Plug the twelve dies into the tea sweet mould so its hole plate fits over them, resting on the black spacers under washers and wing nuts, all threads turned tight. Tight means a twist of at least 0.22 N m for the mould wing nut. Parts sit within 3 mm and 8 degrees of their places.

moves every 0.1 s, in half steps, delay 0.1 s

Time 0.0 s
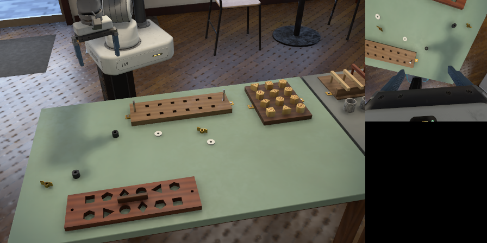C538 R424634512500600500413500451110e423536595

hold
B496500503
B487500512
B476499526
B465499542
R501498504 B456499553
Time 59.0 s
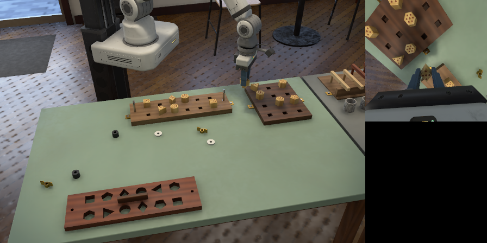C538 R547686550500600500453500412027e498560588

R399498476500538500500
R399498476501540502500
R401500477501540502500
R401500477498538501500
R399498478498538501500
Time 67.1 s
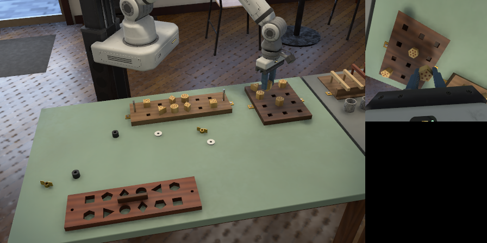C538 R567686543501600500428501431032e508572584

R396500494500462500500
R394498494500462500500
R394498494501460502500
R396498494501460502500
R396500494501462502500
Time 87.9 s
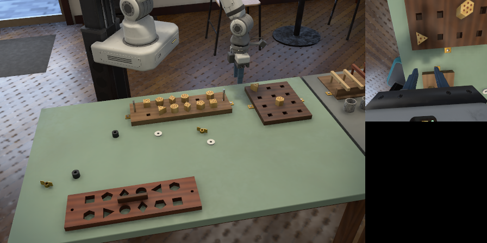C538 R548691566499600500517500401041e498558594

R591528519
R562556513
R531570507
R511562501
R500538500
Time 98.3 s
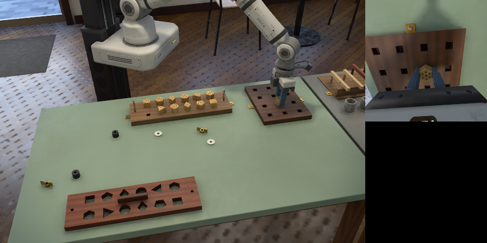C538 R584704543500600501517501402029e520592582

R494416500500520500500
R472416498500530500500
R438438496500534500500
R407466490500534500500
R392484488501534502500
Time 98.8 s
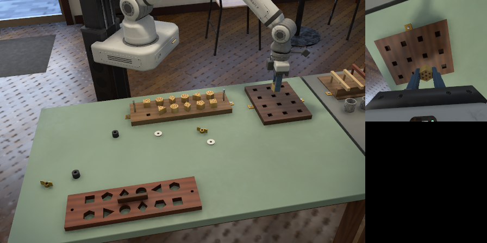C538 R576687542501600500496500400029e513578584

R388496490501534502500
R386500490501534502500
R384498491501532502500
R384498489500532500500
R386498490500532500500
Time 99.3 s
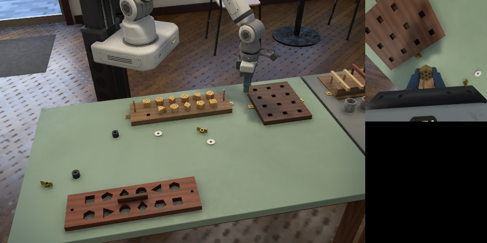C538 R547686540500600500467500406029e498564583

R386500490501532502500
R386500488501532502500
R386500488501532502500
R386498488500532500500
R386498490498532501500
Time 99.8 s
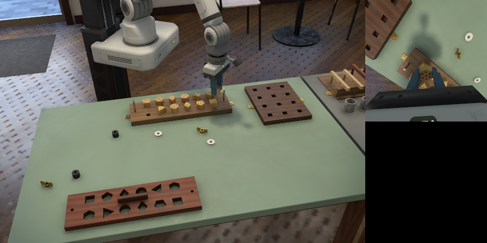C538 R518686537501600501441501419029e483555581

R386498490499534502500
R386498490501534502500
R386500488501532502500
R386500488500532500500
R386500488501532502500
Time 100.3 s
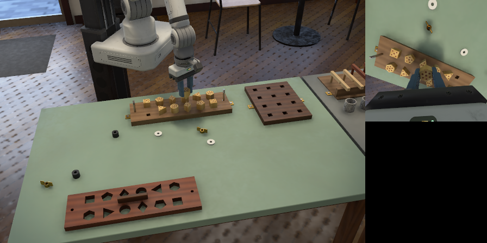C538 R489686534501600500420500439029e468550579

R386498488501532502500
R388502490501532502500
R390506489498534501500
R408526492499534502500
R438554494501534502500
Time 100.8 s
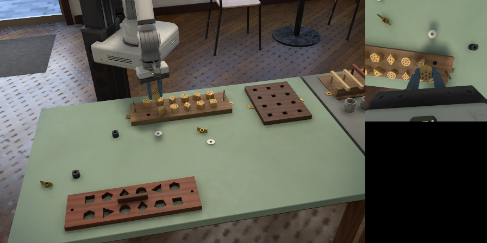C538 R460687532501600500406501466029e453548577

R470570497501528502500
R489562497500518500500
R498538501500508500500
R500516500
R502504499
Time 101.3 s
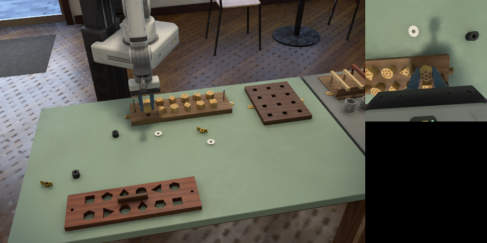C538 R454700531500600501402500482029e450556565

hold
hold
R500508500
R501516502498502501500
R501520502
R502518499
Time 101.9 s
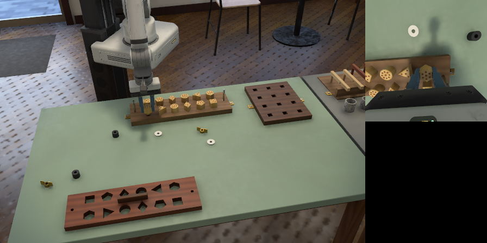C538 R454702531500600500402500483029e450557564

R502516499
R500516500
R500510500
hold
hold
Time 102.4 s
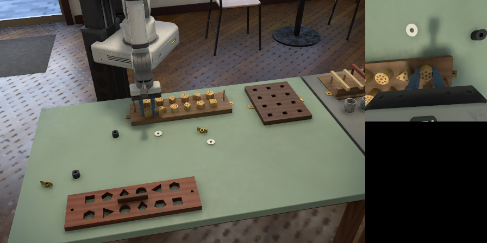C538 R454706531500600500401500483029e451559561

R502504499502500499513
hold
hold
hold
R498488501
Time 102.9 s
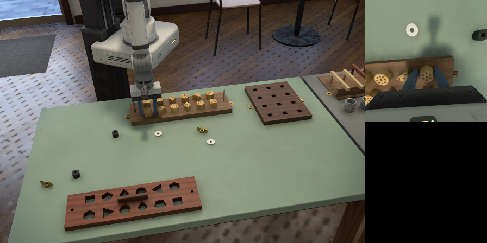C538 R455706531500600500401500483042e451560560

R498470501
R494448495
R488430489
R469436474
R446460453
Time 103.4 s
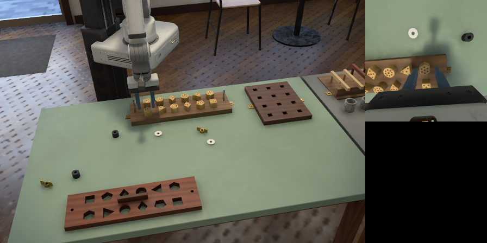C538 R453695530500600500401500483042e449554567

R427484438500500500500
R421496432
R422502434
R424508435
R433524443
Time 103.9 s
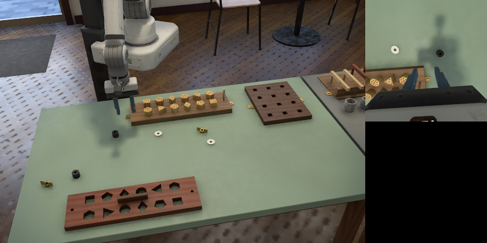C538 R435692514501600500401501483042e438555565

R449546457
R470556476
R486552489
R497534497
hold
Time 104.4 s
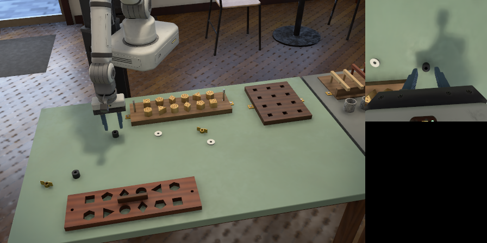C538 R425703506500600500401500483042e431565555

hold
hold
hold
R501518502
R499534504
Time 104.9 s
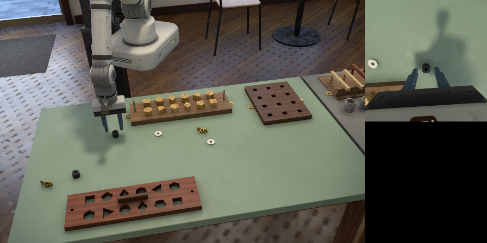C538 R425704506500600500401500483042e431566554

R499540502
R500532500
R500520500
hold
R500500500
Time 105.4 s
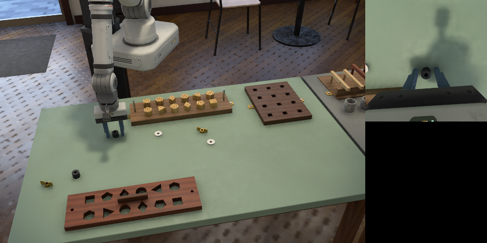C538 R425712506500600500401500483042e431572550

hold
R501500502500500500471
R500500500
hold
hold
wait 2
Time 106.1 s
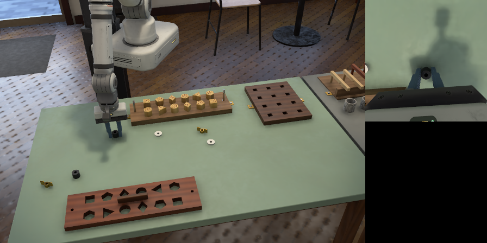C538 R425712507500600500401500483022e431572550

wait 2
R500496500
R500478500
R500456500
R500432500
R503418503
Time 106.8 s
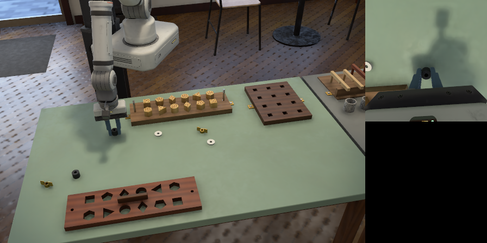C538 R425707506500600500401500483022e431569552

R513416523
R525426549
R539456576
R549482594
R553498601
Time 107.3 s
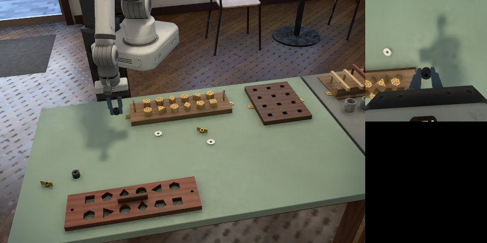C538 R430689515500600500401500483022e435554567

R550500596
R538508570
R523514543
R510512518
hold
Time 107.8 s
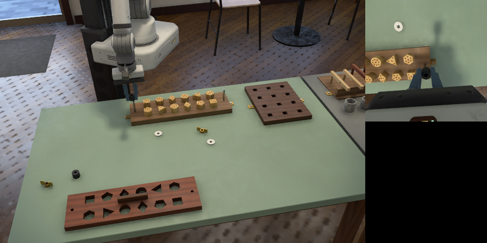C538 R440691536500600500401500483022e441548575

R500500500
hold
hold
R501506502
R499512504
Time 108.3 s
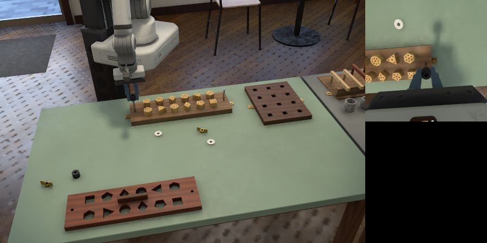C538 R441691536500600500401500483022e441548574

R499514504
R501510502
R500506500
hold
hold
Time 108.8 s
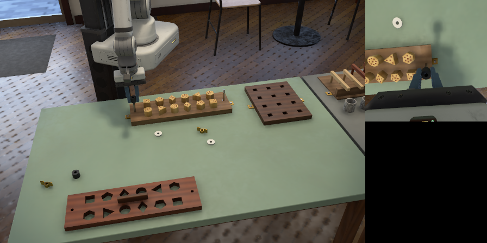C538 R441694537500600500401500483022e441550572

hold
R500516500
R500534500
R501548502
R501548502
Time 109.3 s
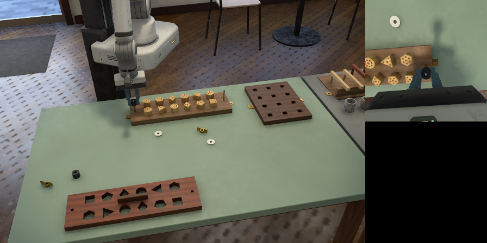C538 R441698537500600500401500483022e441552569

R501540502
R501530502
hold
R501504502
hold
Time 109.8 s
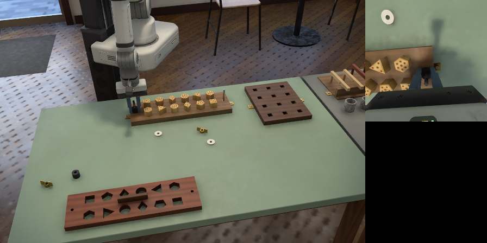C538 R441706537500600500401500483022e441558562

hold
R499500502500500500520
hold
hold
R500500500
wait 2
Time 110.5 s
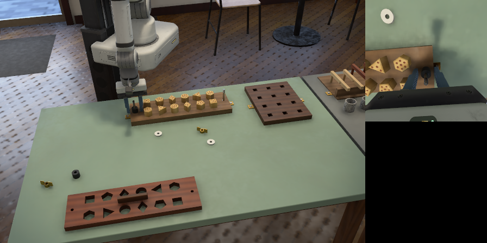C538 R441706537500600500401500483042e441558561

R500488500
R500466500
R499440496
R495422489
R483432465
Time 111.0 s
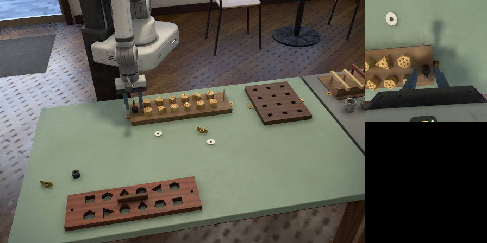C538 R441700537500600500401500483042e441554567

R467464431
R453492406
R448502397
R449502398
R449500398
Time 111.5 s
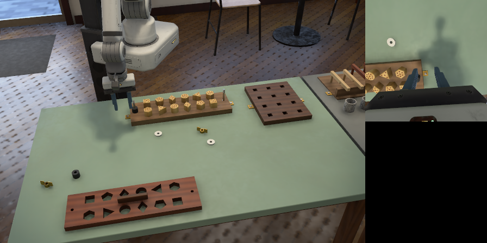C538 R432691519500600500401500483042e436554567

R448502397
R448500397
R449500398
R449500398
R451502398
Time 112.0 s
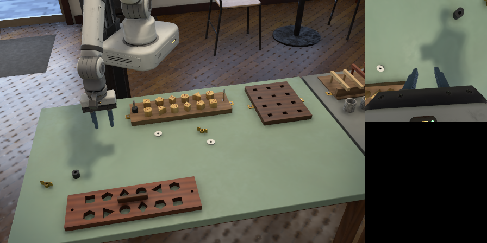C538 R419691493500600500401500483042e429565556

R449502398
R449502398
R449504398
R456518409
R463544425
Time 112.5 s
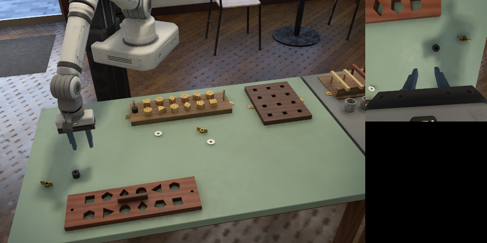C538 R406691467500600501401500483042e423584543

R477558451
R489556476
R498536494
R500516500
hold
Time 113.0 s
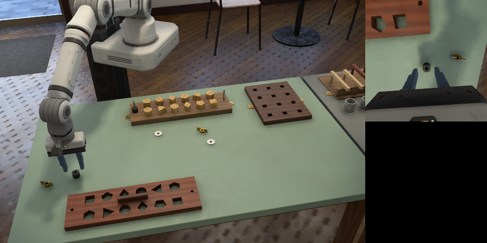C538 R400703456500600500401500483042e419602536

hold
hold
R498518501
R496534501
R496542501
R500532500
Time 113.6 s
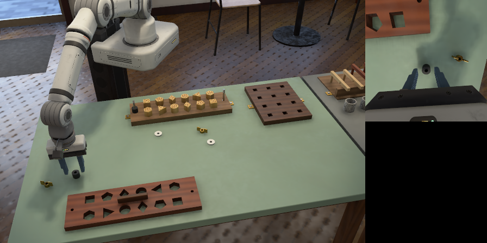C538 R400707456500600500401500483042e419604535

R501518502
hold
R500500500
R500500500
R500500500500500500471
R500500500
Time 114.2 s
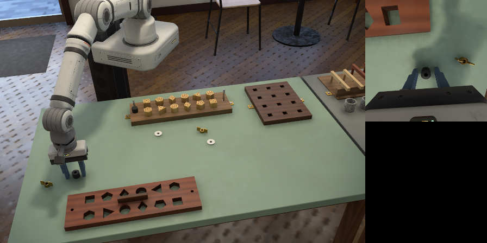C538 R400711456500600500401500483042e419607535

hold
hold
hold
hold
hold
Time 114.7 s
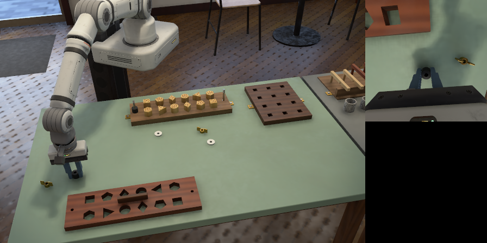C538 R400711456500600500401500483022e419607535

hold
R500496500
R500478500
R502454501
R511426509
R526410517
R550414535
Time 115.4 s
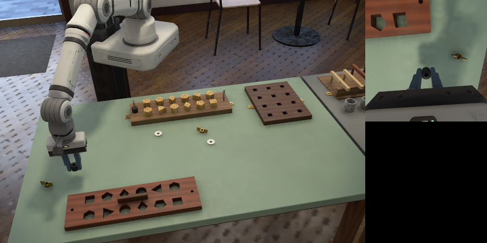C538 R401700457500600499401500483022e419601536

R570434552
R586464564
R592484569
R594496570
R594498570
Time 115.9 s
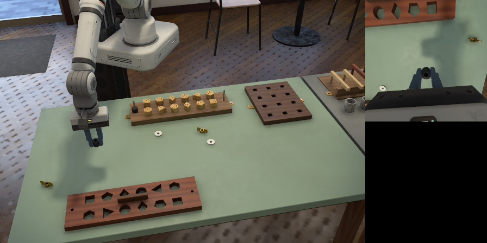C538 R421689472500600499401500483022e429578546

R596498571
R596500571
R594500570
R594500570
R594498570
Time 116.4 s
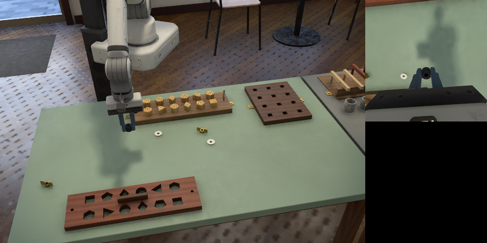C538 R445689490500600499401500483022e442566554

R595498572
R594498570
R594500570
R596500569
R594500570
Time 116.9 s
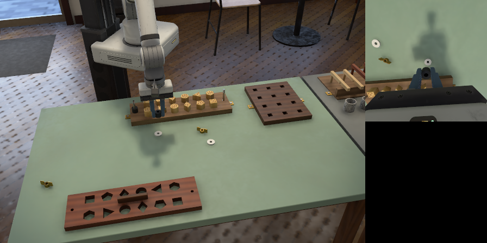C538 R469689508500600499401500483022e455558563

R594498570
R595498572
R595500572
R594500570
R594500570
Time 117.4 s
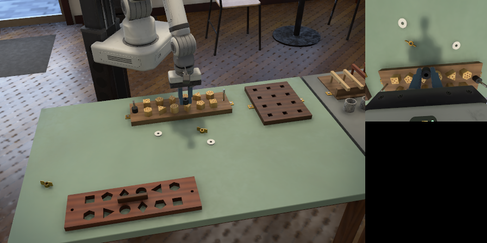C538 R494689526500600499401499483022e469554572

R596500569
R596500571
R594500570
R591500567
R583500563
